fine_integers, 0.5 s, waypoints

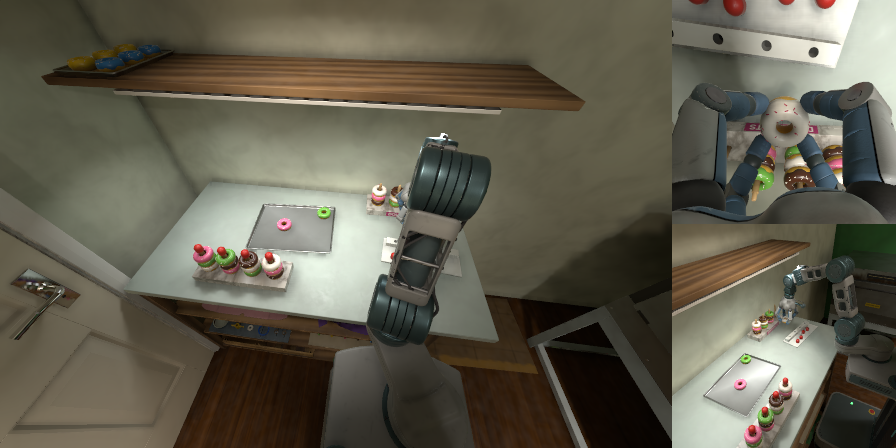R 606 -16 128, 15 -3 -99, 68 73 8, 49, tips 0 -34 157, 36 0 157, 0 34 157, -34 0 157. Base. Camera 18 174 708, 66 9 -75, 14 -99 0
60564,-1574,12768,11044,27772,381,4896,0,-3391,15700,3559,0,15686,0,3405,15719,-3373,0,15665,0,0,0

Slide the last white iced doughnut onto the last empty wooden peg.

76300,-13645,16640,11243,27473,575,3385,0,-2947,15564,2801,0,15456,-100,2591,15418,-2707,0,15462,-1,0,1
